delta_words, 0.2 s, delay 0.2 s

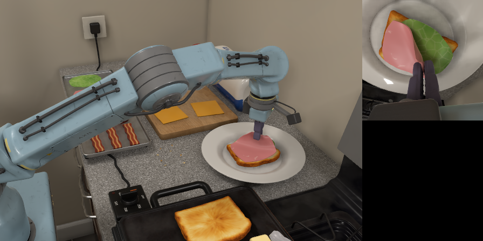R 205 565 853, 1 100 0, 50 -1 87, 4. Base. Camera 626, 1 52 85, 100 -1 0

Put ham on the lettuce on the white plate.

R right 8 down 25 away 13 tipaway 0 open 6 B500500500
